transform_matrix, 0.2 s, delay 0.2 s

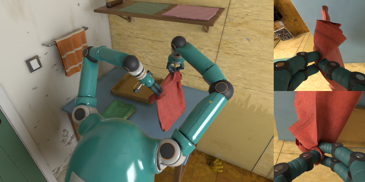R 572 -58 1150, 42 17 -89, -28 96 5, 0, tips 0 -5 142, 12 7 144, -12 6 144. L 346 -48 1134, 42 -37 -83, 45 88 -17, 0, tips 0 6 143, 12 -7 145, -12 -7 145. Base. Camera -355 -358 1718, 68 42 -60, 50 -87 -4
right matrix: -0.861 -0.281 0.424 0.572 -0.230 0.959 0.168 -0.058 -0.454 0.047 -0.890 1.150; gripper: 0.000; thumb: 0.000 -0.005 0.142; index: 0.012 0.007 0.144; middle: -0.012 0.006 0.144
left matrix: -0.793 0.446 0.416 0.346 0.302 0.879 -0.369 -0.048 -0.530 -0.167 -0.832 1.134; gripper: 0.000; thumb: 0.000 0.006 0.143; index: 0.012 -0.007 0.145; middle: -0.012 -0.007 0.145
base: 0.000 0.000 0.000

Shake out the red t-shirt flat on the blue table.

right matrix: -0.860 -0.280 0.426 0.570 -0.227 0.959 0.172 -0.097 -0.457 0.051 -0.888 1.222; thumb: 0.000 0.019 0.127; index: 0.012 -0.013 0.134; middle: -0.012 -0.013 0.134
left matrix: -0.793 0.447 0.413 0.345 0.305 0.879 -0.366 -0.089 -0.527 -0.165 -0.834 1.207; thumb: 0.000 -0.020 0.126; index: 0.012 0.015 0.134; middle: -0.012 0.014 0.133
